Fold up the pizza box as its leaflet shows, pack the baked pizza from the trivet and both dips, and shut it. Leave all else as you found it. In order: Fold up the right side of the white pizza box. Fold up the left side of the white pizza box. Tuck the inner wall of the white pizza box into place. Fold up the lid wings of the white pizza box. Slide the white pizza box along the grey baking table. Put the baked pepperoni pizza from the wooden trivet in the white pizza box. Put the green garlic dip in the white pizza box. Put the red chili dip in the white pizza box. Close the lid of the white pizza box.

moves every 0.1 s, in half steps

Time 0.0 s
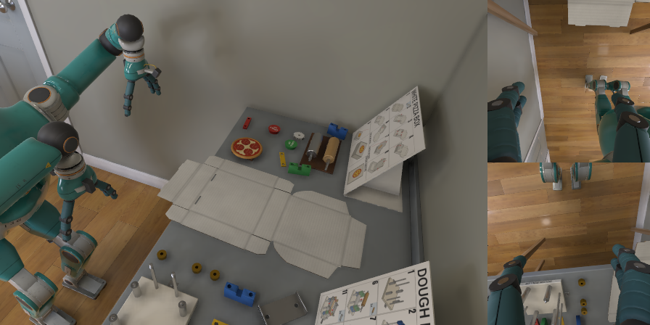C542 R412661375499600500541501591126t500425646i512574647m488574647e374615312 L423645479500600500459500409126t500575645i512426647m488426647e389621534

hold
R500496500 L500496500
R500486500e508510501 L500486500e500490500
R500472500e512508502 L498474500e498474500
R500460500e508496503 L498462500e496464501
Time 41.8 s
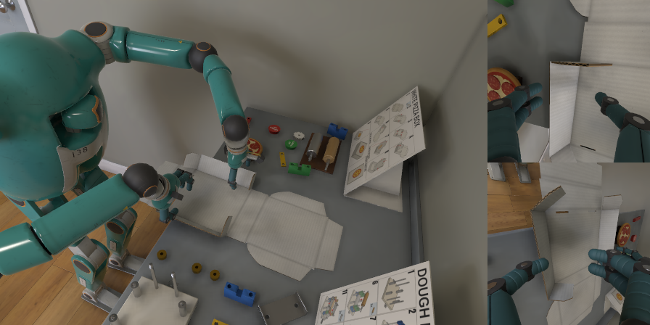C542 R463669396523580555531440574055t500463634i512535635m488535635e390626318 L504686436509597523462525411080t500549646i512452647m488452646e473611491

R404504524519500493500 L494544489
R408510546508500497500e447502479 L499526494
R410514551e466500487
R412514551 Lt500504500
R416518548 Lt500506500
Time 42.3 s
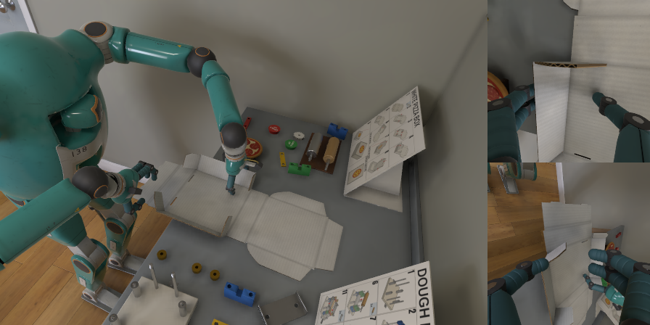C542 R440670405527574562529433568055t500463634i512535635m488535635e375628312 L503690433509597521462523410076t500545645i512452647m488452646e473614490

R432534546
R451554541 Lt500508501
R476570532 Lt500508501
R493580523 Lt500509501
R501584520 Lt500510501
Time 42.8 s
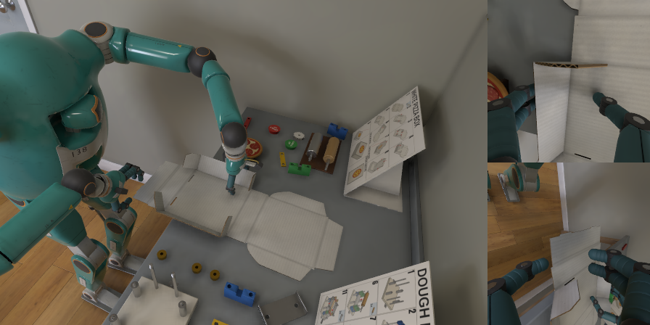C542 R426685416526574562529433568055t500463634i512535635m488535635e372641316 L503690434509597521462523410077t500546645i512452647m488452646e473614490

R503578522
R513546533 L500516502t500511501
R521516548 Lt500511500
R526500555 Lt500512500
R525494551
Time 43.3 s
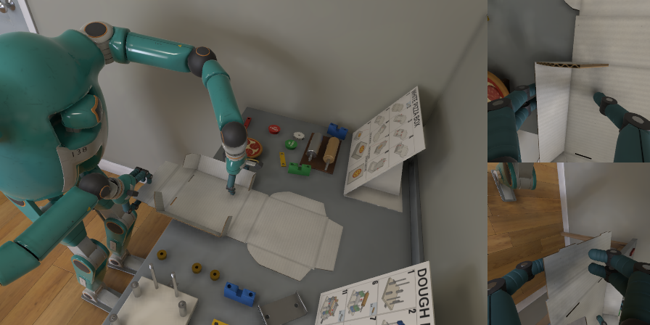C542 R429696427526574562528433568055t500463634i512535635m488535635e378654325 L503690434509597521462523410078t500547646i512452647m488452646e473614490

R516468530 Lt500512500
R511442508 Lt500513500
R512428496t500501500
R519428493502500502500 L500518500t500513499
R529432490502498502500 Lt500514499
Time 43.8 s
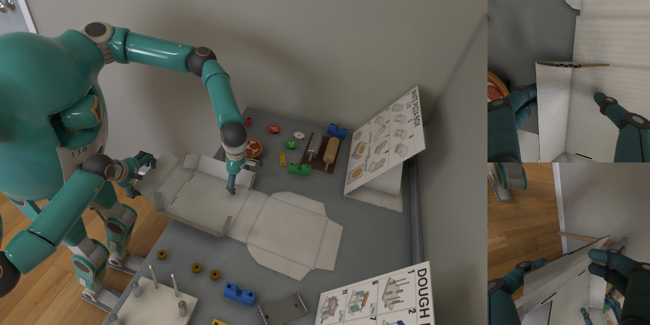C542 R433682430526574562529433568055t500462634i512535635m488535635e387649326 L503690434509597521462523410078t500547646i512452647m488452646e473614491

R536438485500494500500t500502500
R546446481498488500500 Lt500514499
R553452478498480500500t500502500
R561460473500476500500 Lt500514499
R561474473500478498500t500502500
